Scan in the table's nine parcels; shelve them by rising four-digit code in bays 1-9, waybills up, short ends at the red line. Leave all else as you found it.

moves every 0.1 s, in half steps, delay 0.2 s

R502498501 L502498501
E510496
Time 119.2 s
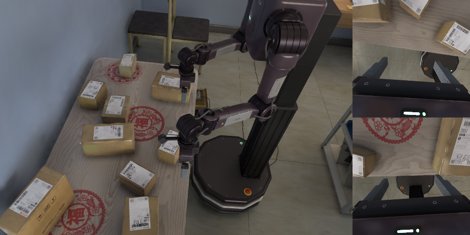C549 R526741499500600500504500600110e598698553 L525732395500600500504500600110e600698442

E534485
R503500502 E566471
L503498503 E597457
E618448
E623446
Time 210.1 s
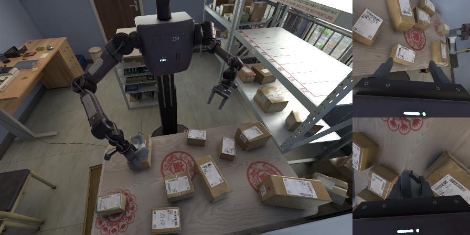C549 R439701339527594481434532568037e375618409 L555672424457567440416445499085e562623535

B471435498
B471436498
B472438497
B473440497
B474443498
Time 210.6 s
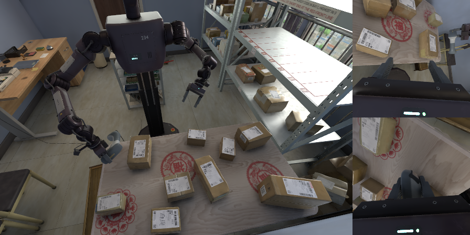C549 R399701345527594481435532568037e336618416 L515671429457567440416445500085e523623540

B475446498
B477449497
B478452498
B480456498
B482462498
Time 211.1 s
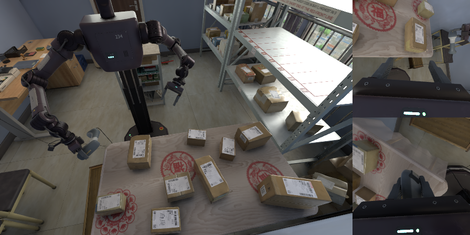C549 R363701351527594481435532569037e301618422 L481671433456567441416446500085e490623545

B485467499
L506500502 B487471499
B490477499
B492483499
B495488500
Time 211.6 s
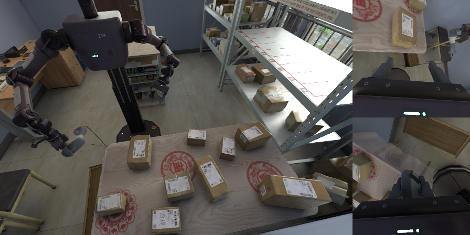C549 R340701355527594481436532569037e278618426 L458671437456567441416446501085e468623548

B497494500
hold
hold
hold
hold
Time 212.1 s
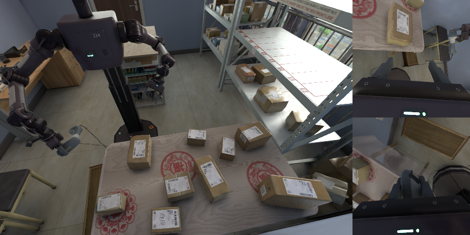C549 R334701356527594481436532570037e272618428 L452671437456567441416446501085e462623549

hold
hold
R499504502 L499504502
R501512503e503516499 L501514503e503516499
R501522503e501528498 L501524503e503528499
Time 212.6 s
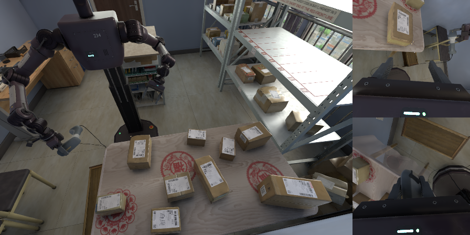C549 R334701356527594481436532570037e272618428 L452671437455567441416445501085e462623549

R501530503e501536498 L501532503e503538499
R499536502e501540498 L499538502e503542499
R499546502e503546499 L499548502e501544498
R499550502e504546499 L499552502e501544498
R501546503e504544499 L501548503e501544498
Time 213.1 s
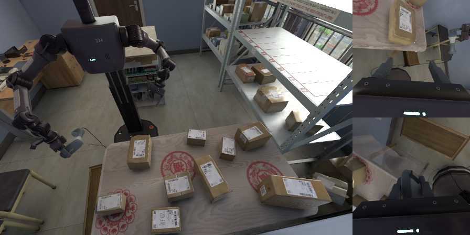C549 R334709356527594481436532570037e272626428 L452679437455567441416445501085e462631549

R501540504e503542499 L501542503e501542498
R499534504e501540498 L501536503e503540499
R499536502e501540498 L499536502e503540499
R499538502e503542499 L499540502e503542499
R501538503e501542498 L499540502e503542499
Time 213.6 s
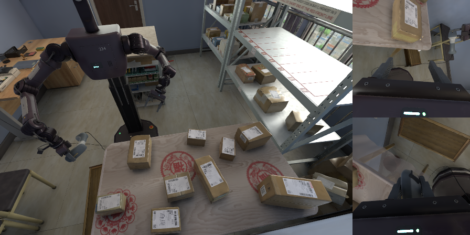C549 R334722356527594481436532570037e273638428 L452692437455567441416445501085e462642549

R501538503e501542498 L501540503e503542499
R499540502e503542499 L501542503e501542498
R499538502e503540499 L499538502e501540498
R501534503e501538498 L499536502e503540499
R501536503e501540498 L501538503e503540499
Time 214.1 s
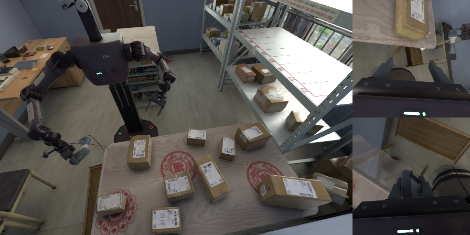C549 R334734356527594481436532570037e273649428 L452704437455567441416445501085e462654549

R499538502e500542500 L501540503e503542499
R499538502e500542500 L499540502e503542499
R499536502e500542500 L499538502e503542499
R499538502e501542498 L499540502e501542498
R501538503e501540498 L499540502e501542498
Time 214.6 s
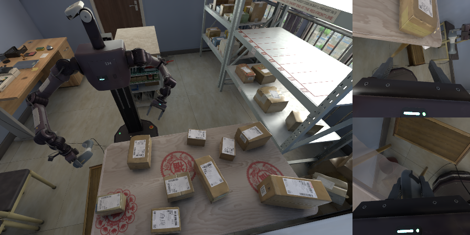C549 R334745356527594481436532570037e273660428 L452715437455567441416445501085e462665549

R501538503e501540498 L501540503e501542498
R499538502e500542500 L501540503e503542499
R499538502e500542500 L499538502e503542499
R499532502e500540500 L499532502e503540499
R499522502e498534499 L501524503e504536499
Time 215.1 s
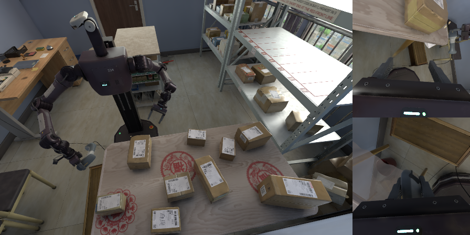C549 R334756356527594481436532570037e273672428 L452726438455567441416445501085e462677549

R499514502e501522498 L499516502e504522499
Le503508499
hold
hold
hold
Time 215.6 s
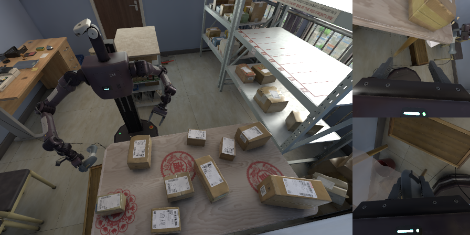C549 R334762356527594481436532570037e272679428 L452732438455567441416445501085e462684549

R501504503 L502504501
R501512503e501512498 L502512501e501514498
R499520502e500524500 L499522502e501526498
R499528502e500534500 L499532502e500534500
R499536502e501538498 L499540502e501538498
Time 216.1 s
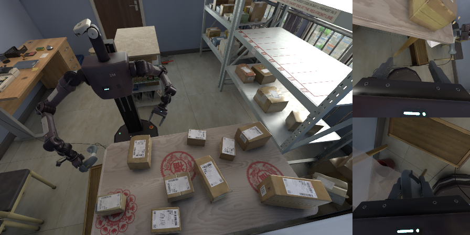C549 R334763356527594481436532570037e272680428 L452733437455567441416445501085e462685549

R501546503e503542499 L501546503e501542498
R500546500e503544499 L501546503e501542498
R499544502e503544499 L499546502e501542498
R499538502e500542500 L499542502e501542498
R501536503e500540500 L499538502e503542499
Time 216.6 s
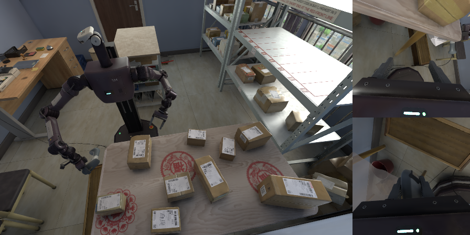C549 R334775356527594481436532570037e273691428 L452745437455567441416445501085e462696549

R499538502e501542498 L499538502e503542499
R499540502e501544498 L501542503e503542499
R499542502e503544499 L501542503e501544498
R501542503e503542499 L500542500e501542498
R500538500e503540499 L500540500e503540499
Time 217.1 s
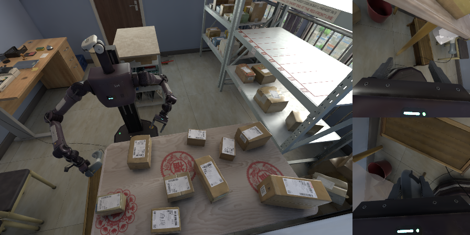C549 R334786356527594481436532570037e273702428 L452757438455567441416445501085e462707549

R499534502e500540500 L499538502e503540499
R499536502e500540500 L499538502e500542500
R499540502e501540498 L501540503e501542498
R500540500e503542499 L501542503e503542499
R502538501e500542500 L499540502e503542499
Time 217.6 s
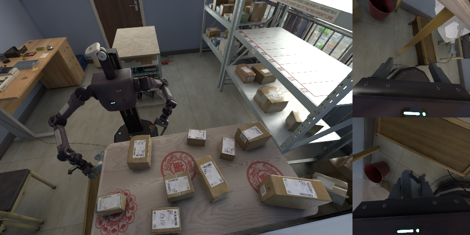C549 R334798356527594481436532570037e273714428 L452768438455567441416445501085e462719549

R501538503e500542500 L499538502e503542499
R499538502e500542500 L500540500e503542499
R499538502e500542500 L500540500e501542498
R499538502e500542500 L501540503e501542498
R499540502e501542498 L501542503e500542500
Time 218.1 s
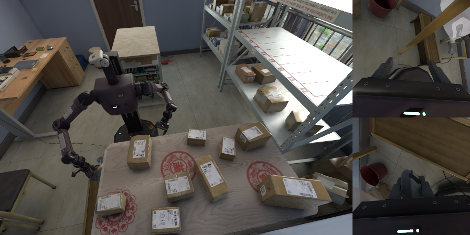C549 R334809356527594481436532570037e273725428 L452780438455567441416445501085e462730549

R499538502e501542498 L499540502e503542499
R500532500e500540500 L500534500e503542499
R500524500e498534499 L500526500e503536499
R499514502e498522499 L499516502e503524499
R502504501
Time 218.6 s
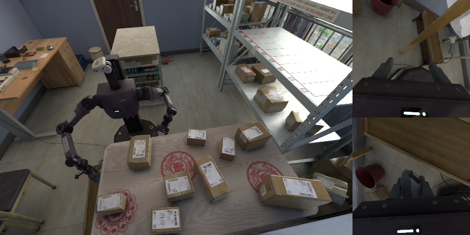C549 R334820356527594481436532570037e273737428 L452791438455567441416445501085e462742549

R502500501
hold
R499500502 L500502500
hold
R496502501
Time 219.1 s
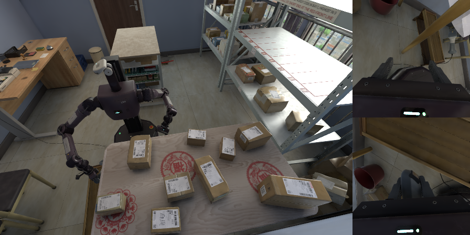C549 R334822356527594481436532570037e272740428 L452793438455567441416445501085e462745549

R464526501502504511500
R427552498506510525500
R408564497507512530500
R406566498506512532500
R407568500506512532500
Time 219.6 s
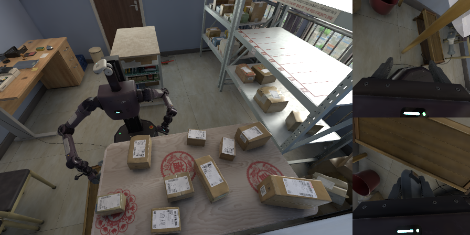C549 R326829356517597482436525572037e273741427 L452793438455567441416445501085e462745549

R411568500507510530500
R427576498505508523500
R448586499502508518500
R472586501502504511500
R493578502
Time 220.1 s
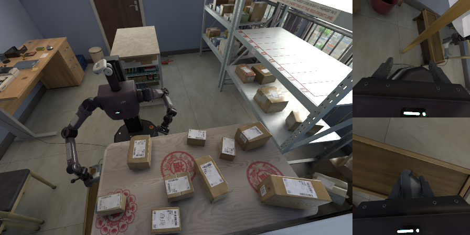C549 R302849355489599487439504579037e280746424 L452793438455567441416445501085e462745549

R500560500
R502538501e532512487
R503516499
hold
R502498501
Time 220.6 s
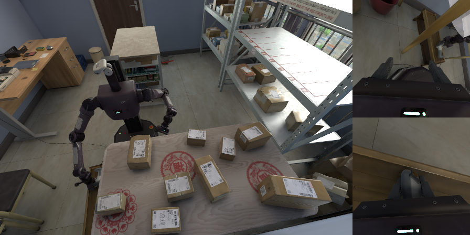C549 R298868355484598489441500581037e292753421 L452793438455567441416445501085e462745549

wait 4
R500498500
hold
hold
E501500
E512505
E535514
E565526
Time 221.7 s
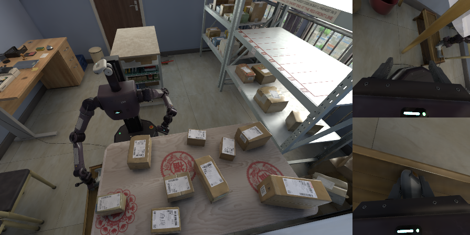C549 R298869355484598489441500581037e293753420 L452793438455567441416445501085e462745549

E596539
E623550
E642558
E654563
E656564
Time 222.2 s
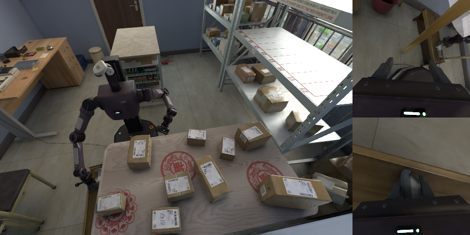C549 R298869355484598489441500581037e293753420 L452793438455567441416445501085e462745549

E650561
E635555
E612546
E583534
E550520
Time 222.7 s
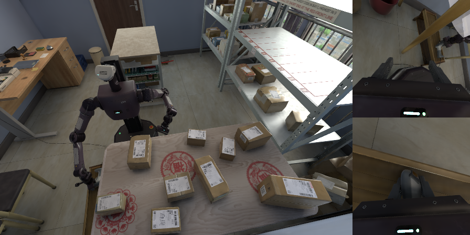C549 R298869355484598489441500581037e293753420 L452793438455567441416445501085e462745549

hold
hold
hold
hold
hold
